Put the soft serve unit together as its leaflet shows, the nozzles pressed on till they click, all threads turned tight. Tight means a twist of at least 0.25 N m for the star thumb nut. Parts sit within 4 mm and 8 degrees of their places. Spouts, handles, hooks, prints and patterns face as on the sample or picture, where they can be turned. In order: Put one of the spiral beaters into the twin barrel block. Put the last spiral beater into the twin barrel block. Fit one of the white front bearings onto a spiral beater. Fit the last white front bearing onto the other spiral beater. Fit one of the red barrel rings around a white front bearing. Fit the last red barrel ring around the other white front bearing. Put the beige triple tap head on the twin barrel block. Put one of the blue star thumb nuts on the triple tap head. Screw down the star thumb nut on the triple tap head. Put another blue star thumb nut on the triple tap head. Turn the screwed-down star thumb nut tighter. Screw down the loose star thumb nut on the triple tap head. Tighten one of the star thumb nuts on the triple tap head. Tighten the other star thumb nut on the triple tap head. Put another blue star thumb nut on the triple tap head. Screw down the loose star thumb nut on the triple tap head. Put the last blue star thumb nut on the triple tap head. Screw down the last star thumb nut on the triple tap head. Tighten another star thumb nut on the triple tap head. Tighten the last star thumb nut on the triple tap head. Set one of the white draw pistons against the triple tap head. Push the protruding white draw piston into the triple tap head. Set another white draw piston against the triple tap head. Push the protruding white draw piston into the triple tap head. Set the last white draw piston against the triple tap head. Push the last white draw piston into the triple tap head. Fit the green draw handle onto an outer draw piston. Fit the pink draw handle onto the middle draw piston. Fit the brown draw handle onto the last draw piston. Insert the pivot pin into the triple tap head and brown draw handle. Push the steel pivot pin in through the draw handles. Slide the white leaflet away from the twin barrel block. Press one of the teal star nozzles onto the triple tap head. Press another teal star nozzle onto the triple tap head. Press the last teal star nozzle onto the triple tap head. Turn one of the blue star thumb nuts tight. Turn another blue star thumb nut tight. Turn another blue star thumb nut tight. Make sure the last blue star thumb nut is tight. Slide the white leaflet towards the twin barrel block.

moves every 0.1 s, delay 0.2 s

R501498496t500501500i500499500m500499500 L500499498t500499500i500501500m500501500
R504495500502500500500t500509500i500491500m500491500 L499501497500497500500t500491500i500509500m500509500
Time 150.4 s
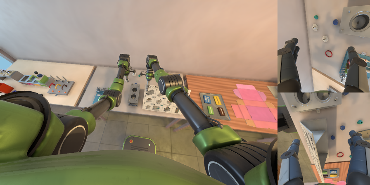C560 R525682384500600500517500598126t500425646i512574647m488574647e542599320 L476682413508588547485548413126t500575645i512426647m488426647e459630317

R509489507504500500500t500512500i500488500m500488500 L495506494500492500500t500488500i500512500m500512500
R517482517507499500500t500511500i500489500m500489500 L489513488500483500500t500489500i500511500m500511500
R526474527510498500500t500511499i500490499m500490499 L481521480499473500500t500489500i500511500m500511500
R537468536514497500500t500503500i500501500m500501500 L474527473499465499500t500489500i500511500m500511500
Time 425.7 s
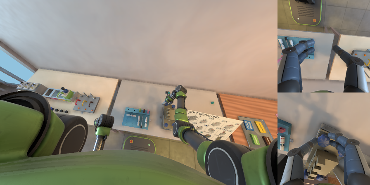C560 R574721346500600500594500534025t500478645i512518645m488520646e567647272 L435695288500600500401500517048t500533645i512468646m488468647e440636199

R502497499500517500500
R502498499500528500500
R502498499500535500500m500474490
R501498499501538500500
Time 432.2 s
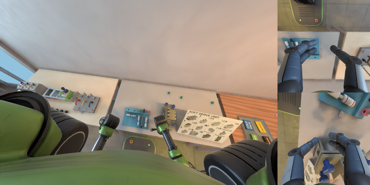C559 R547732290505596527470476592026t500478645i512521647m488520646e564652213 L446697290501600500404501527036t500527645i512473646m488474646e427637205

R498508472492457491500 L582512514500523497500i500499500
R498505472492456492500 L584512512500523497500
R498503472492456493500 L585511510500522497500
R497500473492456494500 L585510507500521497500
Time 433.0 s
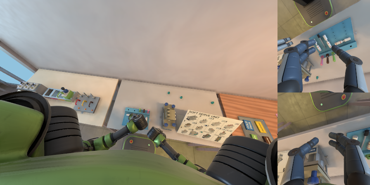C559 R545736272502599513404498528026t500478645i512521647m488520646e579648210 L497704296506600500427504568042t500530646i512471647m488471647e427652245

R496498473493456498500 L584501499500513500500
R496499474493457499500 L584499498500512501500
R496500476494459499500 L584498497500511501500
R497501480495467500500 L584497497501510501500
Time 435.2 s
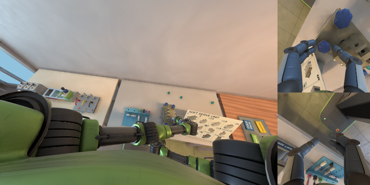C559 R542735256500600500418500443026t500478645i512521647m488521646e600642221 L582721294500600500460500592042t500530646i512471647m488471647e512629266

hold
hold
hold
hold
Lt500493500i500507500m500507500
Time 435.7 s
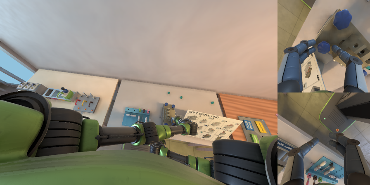C559 R542736256500600500418500443026t500478645i512521647m488521646e600643221 L582721294500600500460500592042t500530646i512471647m488471647e511629265

Lt500488500i500513500m500512500
Lt500487500i500513500m500512500
Lt500497499i500503499m500502499
Lt500489495i500507497m500506497
Lt500476488i500516492m500516493
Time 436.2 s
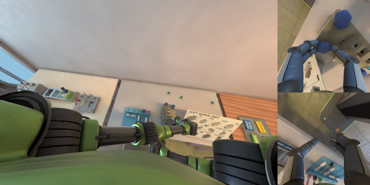C559 R542736256500600500418500443026t500478645i512521647m488521646e600643221 L582721294500600500460500592027t500523646i512479647m488479647e511629265

Lt500468482i500524489m500524490
hold
L499497498500504499500t500469484i500525490m500525490
L499497498500514500500
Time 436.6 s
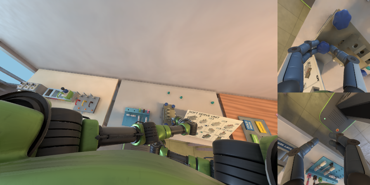C560 R542736256500600500418500443026t500478645i512521647m488521646e600643221 L582721294500600500460500592023t500521644i512480646m488480646e511629265

L499497498500524500500
L499497498501531500500
L499497498501534500500
L499497498501535499500
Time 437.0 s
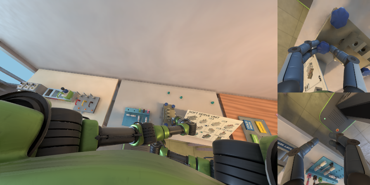C560 R542736256500600500418500443026t500478645i512521647m488521646e600643221 L582721294500600500471500596023t500520644i512480646m488480646e507632265

L499497498501535500500
L499497499501536500500
L498497499501536500500
L498497499501536499500
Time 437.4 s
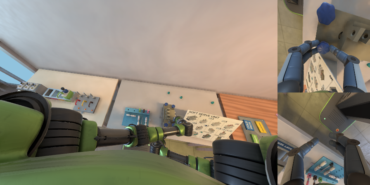C560 R542736256500600500418500443026t500478645i512521647m488521646e600643221 L582721294500600500507500600023t500520644i512481646m488481646e499639263

L498497499501536499500
L498497499501536499500
L498497499501534499500
L498497499501527499500
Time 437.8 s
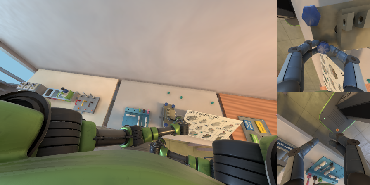C560 R542736256500600500418500443026t500478645i512521647m488521646e600643221 L582721294500600500544500590023t500520644i512481646m488481646e491643263

L498497499501521500500
L498497499501516500500
L498497499501515500500
L498497499500514499500
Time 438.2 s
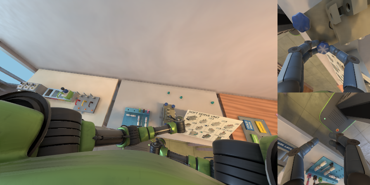C560 R542736256500600500418500443026t500478645i512521647m488521646e600643221 L582721294500600500569500573023t500521644i512481646m488481646e487646264

L498497499500514499500
L498497499500514499500
L498497499501514500500
L498497499501514500500
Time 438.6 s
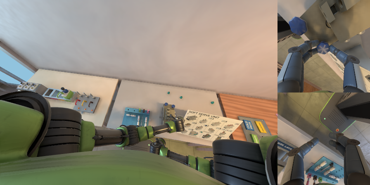C559 R542736256500600500418500443026t500478645i512521647m488521646e600643221 L582721294500600500578500563023t500521644i512481646m488481646e485646264

L498497499501514500500
L498497499501514499500
L498497499501513499500
hold
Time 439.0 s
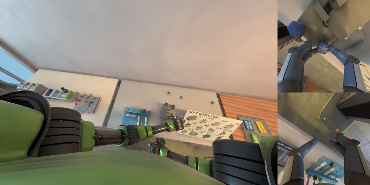C559 R542736256500600500418500443026t500478645i512521647m488521646e600643221 L582721294500600500585500553023t500520644i512481646m488481646e484647265

hold
L498499499500499500500
hold
hold
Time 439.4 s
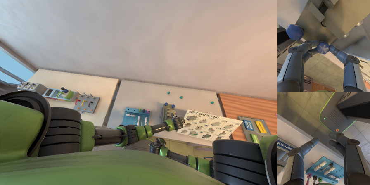C559 R542736256500600500418500443026t500478645i512521647m488521646e600643221 L582721294500600500589500545023t500521644i512481646m488481646e484647265

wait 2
L498498499t500476490i500519492m500518493
Lt500492497i500507498m500506498
L498497499t500501500i500499500m500499500
Lt500502500i500498500m500498500
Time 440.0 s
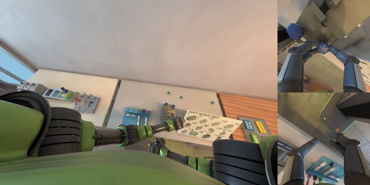C559 R542736256500600500418500443026t500478645i512521647m488521646e600643221 L582721294500600500588500548023t500521644i512481646m488481646e484647265

Lt500502500i500497500m500497500
Lt500503500i500496500m500496500
Lt500507500i500493500m500492500
hold
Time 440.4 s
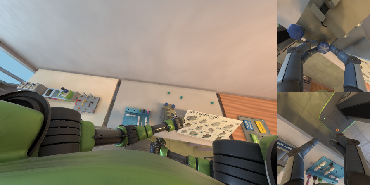C559 R542736256500600500418500443026t500478645i512521647m488521646e600643221 L582721294500600500588500547029t500524645i512478646m488478646e484647265

Lt500504500
hold
L499495499t500500501m500499501
L499487499
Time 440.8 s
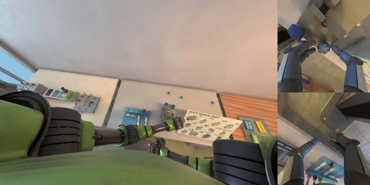C559 R542736256500600500418500443026t500478645i512521647m488521646e600642221 L582721294500600500588500547042t500530645i512472646m488471646e484647265

L497480499499497500500t500496500i500504500m500504500
L493476499498491500500t500495500m500505500
L482477499497481500500t500498500i500501500m500502500
L466478498496470500500t500492498i500506499m500507499
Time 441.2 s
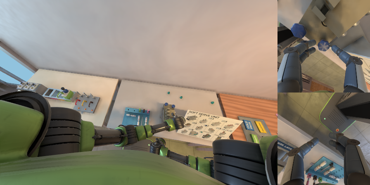C559 R542736256500600500418500443026t500478645i512521647m488521646e600642221 L582717294500600500588500548039t500529645i512473646m488472647e484647265

L453484498496461501500t500498500i500502500m500502500
L445490499496456502500t500491497i500507498m500507498
L445498501497454502500t500502501i500499501m500499500
L449504503497453503500
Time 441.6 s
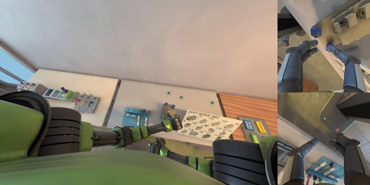C559 R542736256500600500418500443026t500478645i512521647m488521646e600643221 L572711294501600495568503573029t500523645i512477646m488477646e477650263

L455510504498453503500
L461515506498453503500
L464520507499453503500
L467523508499453504500
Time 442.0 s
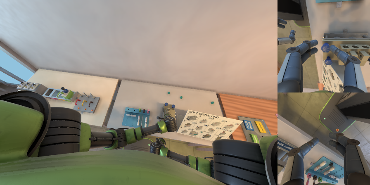C559 R542736256500600500418500443026t500478645i512521647m488521646e601642221 L556712295501600492523507597031t500525645i512476647m488476646e468653261

L468525508499454504500
L467528507500454504500
L464530507501454504500
L459532506502453504500
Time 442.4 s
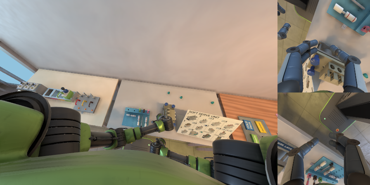C559 R542736256500600500418500443026t500478645i512521647m488521646e601642221 L546720297502600491471509595032t500525645i512476647m488476646e467653261

L454533504503454504500
L449534502504454504500
L451533500505455503500
L456530499504456503500
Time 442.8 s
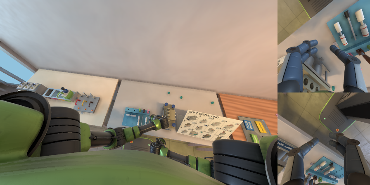C559 R542736256500600500418500443026t500478645i512521647m488521646e600642221 L533730299502600494428505569032t500525645i512476647m488476646e466653262

L468525499503463502500
L481518499502473501500
L490512499501483501500
L496507500501491500500
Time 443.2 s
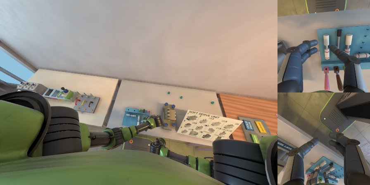C559 R542736256500600500418501443026t500478645i512521647m488521646e601642221 L520740300500600499404501529032t500525645i512476647m488476646e463654262

hold
L499501500500498500500
hold
hold
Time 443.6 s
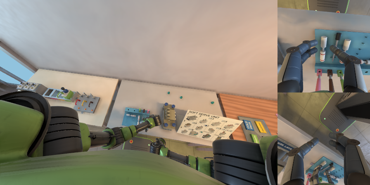C559 R542736256500600500418500443026t500478645i512521647m488521646e601642221 L518742300500600500402500519032t500525645i512476647m488476646e463653263

hold
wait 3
L499504499
L499509499
L499516499
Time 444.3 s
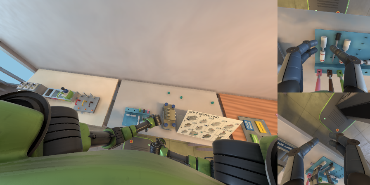C559 R542736256500600500418500443026t500478645i512521647m488521646e601642221 L518742300500600500402500518032t500525645i512476647m488476646e463653263

L499519500
L499519500
L499516500
L499510499
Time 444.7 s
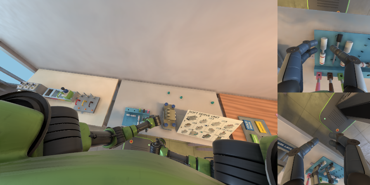C559 R542736256500600500418500443026t500478645i512521647m488521646e601642221 L518746300500600500402500518032t500525645i512476647m488476646e465653264

hold
hold
Lt500496500i500505500m500503500
Lt500495500m500504500
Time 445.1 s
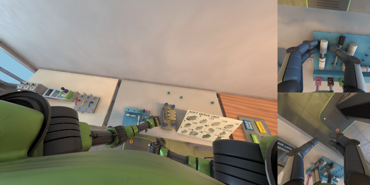C559 R542736256500600500418500443026t500478645i512521647m488521646e601642221 L518750300500600500402500518032t500525645i512476647m488476646e467652265

Li500505500
Lt500495500i500505500m500504500
L499500500t500495500i500505500m500504500
Lt500495500i500505500
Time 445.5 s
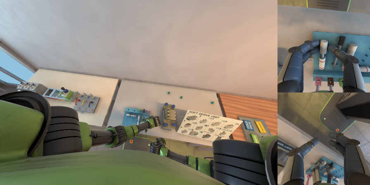C559 R542736256500600500418500443026t500478645i512521647m488521646e601642221 L518750300500600500402500518024t500521645i512481647m488479646e467652265

Lt500495500i500505500m500504500
Lt500501500i500501500m500504501
Lt500501500
Lt500493497i500506497m500504498
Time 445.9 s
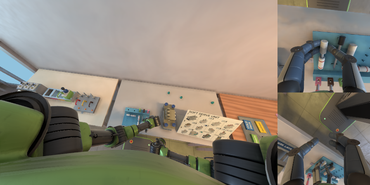C559 R542736256500600500418500443026t500478645i512521647m488521646e601642221 L518750300500600500402500518016t500516646i512484647m488483646e467652265

Lt500479490i500516493m500512494
Lt500468482i500524488m500521489
Lt500468481i500526487m500524488
Lt500470482i500527487
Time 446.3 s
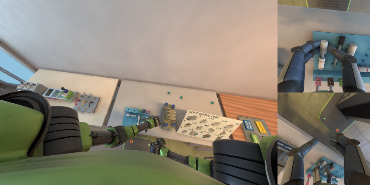C559 R542736256500600500418500443026t500478645i512521647m488521646e601642221 L518750300500600500402500518013t500515644i512485646m488485646e467652265

Lt500471483
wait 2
L499494499
L499489500500502499500
L501483502500509499500
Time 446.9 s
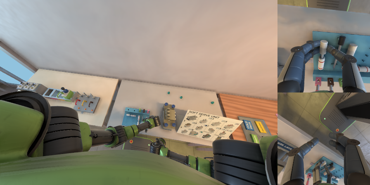C559 R542736256500600500418500443026t500478645i512521647m488521646e601642221 L518750300500600500402500518011t500513644i512485646m488485646e467652265

L504479505500517500500
L512474512500527500500
L519471519500534500500
L525470526500539500500
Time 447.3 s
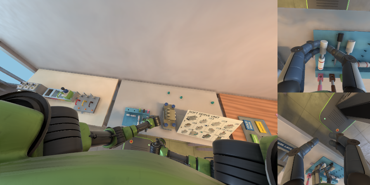C559 R542736256500600500418500443026t500478645i512521647m488521646e601642221 L519746301501600500403501525011t500513644i512485646m488485646e465653263

L528469531501541501500
L528469535501542501500
L527469537501543500500
L525470539501543500500
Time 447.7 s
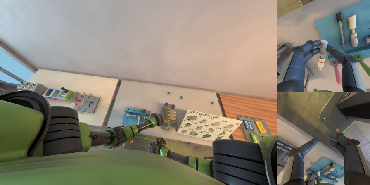C559 R542736256500600500418500443026t500478645i512521647m488521646e601642221 L526737308500600499421501561011t500513644i512485646m488485646e466653264

L523470540501542500500
L522472540502542500500
L522475539502542500500t500472485m500525488
L523483533501540499500
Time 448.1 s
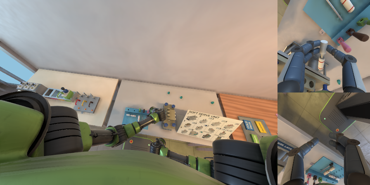C559 R542736256500600500418500443026t500478645i512521647m488521646e601642221 L535728320500600499457501590011t500513644i512485646m488485646e468652266

L522490525501536499500
L519496515501527499500
L514500507501518499500
L508502501501510499500
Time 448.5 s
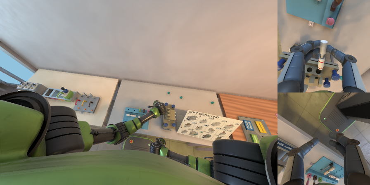C559 R542736256500600500418500443026t500478645i512521647m488521646e601642221 L543721331500600500501500600011t500514644i512485646m488485646e470651269

L504502499500505500500
hold
L500499499500501500500
hold
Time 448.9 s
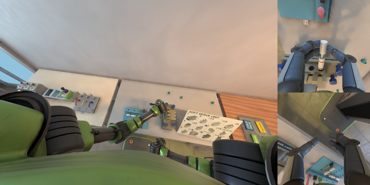C559 R542736256500600500418500443026t500478645i512521647m488521646e601642221 L547722333500600500517500599011t500514644i512485646m488485646e471651270

hold
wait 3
L500501499500498499500m500525487
L502502499500497499500
L505501498500497500500
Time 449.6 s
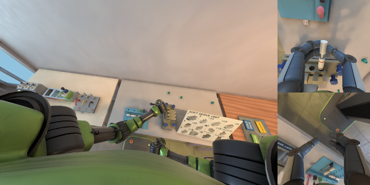C559 R542736256500600500418500443026t500478645i512521647m488521646e601642221 L547722333500600500518500598011t500514644i512485646m488485646e472651270

L508500497500498500500
L511500497
L512500497
L515499497
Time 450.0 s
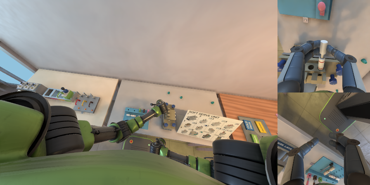C559 R542736256500600500418500443026t500478645i512521647m488521646e601642221 L549722332500600500515500599011t500514644i512485646m488485646e473650271

L520497496
L523497495
L524497495
L521497496
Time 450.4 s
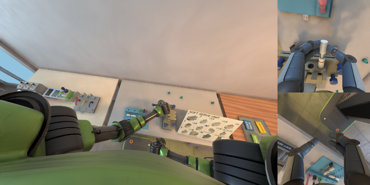C560 R543735256501600500418501443026t500478645i512521647m488521646e602642221 L553723332499600500514500599011t500514644i512486646m488485645e478649272

hold
hold
hold
hold
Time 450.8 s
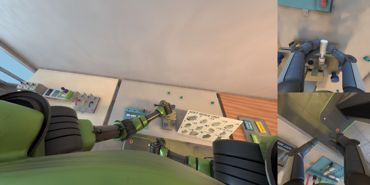C560 R543736256500600500418501443026t500478645i512521647m488521646e601642221 L556723331499600500514500599011t500514644i512486646m488485645e481647273

hold
L503498499
L500498499t500478490i500521491m500520491
L499498500t500492497i500508497m500507497
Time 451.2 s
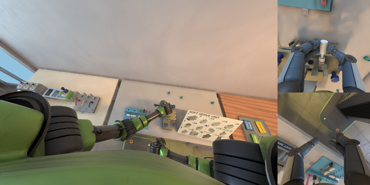C560 R543736256500600500418501443026t500478645i512521647m488521646e602642221 L557723331499600500514500599011t500514644i512486646m488485645e481647273

Lt500501500i500499500m500499500
Lt500502500i500498500m500498500
L500498499t500503500i500497500m500497500
Lt500504500i500497500m500497500
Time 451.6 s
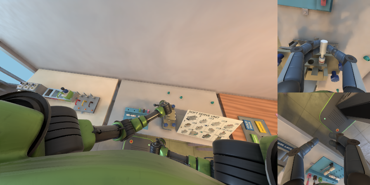C559 R542736256500600500418500443026t500478645i512521647m488521646e601642221 L556723331500600500514500599015t500515644i512484647m488483646e479648273

Lt500506500i500494499m500495500
Lt500506501i500495500
hold
Lm500499501
